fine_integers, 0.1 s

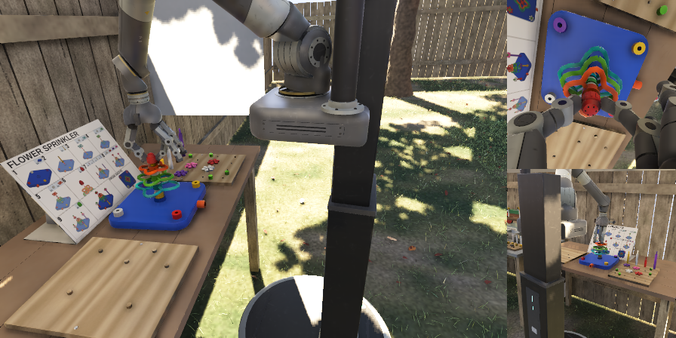R 537 85 186, -1 1 -100, -92 -40 1, 23, tips 0 -25 175, 30 99 175, 0 21 177, -30 95 176. Base. Camera -105 833 559, 32 -84 -43, -94 -33 -5
53672,8521,18637,26296,-17170,-260,2272,0,-2508,17487,3034,9938,17492,0,2094,17718,-3034,9472,17601,0,0,0

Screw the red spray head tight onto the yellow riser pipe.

53590,8583,18615,21275,-23153,-254,804,0,5,16437,3034,9918,17503,0,-1634,15817,-3034,9467,17600,2,0,4
